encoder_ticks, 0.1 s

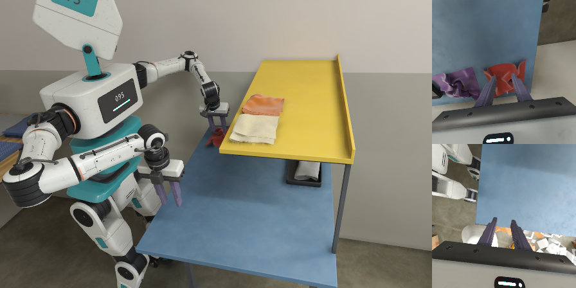R joints 93 53 -91 112 97 -84 -37, 421 -194 183, -2 14 -99, 99 10 0, 39. L joints 81 72 -94 123 70 -99 -32, 350 398 115, -4 34 -94, -99 -11 0, 44. Torso joints 380. Base. Camera 887 -815 841, -36 77 -52, 92 37 -9
3111,2647,1007,3318,3154,1090,1624,39,2972,2870,980,3452,2850,927,1685,44,380,0,0,2048

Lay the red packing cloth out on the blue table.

3111,2647,1007,3318,3155,1090,1624,39,2945,2872,966,3434,2817,959,1677,44,380,0,0,2048
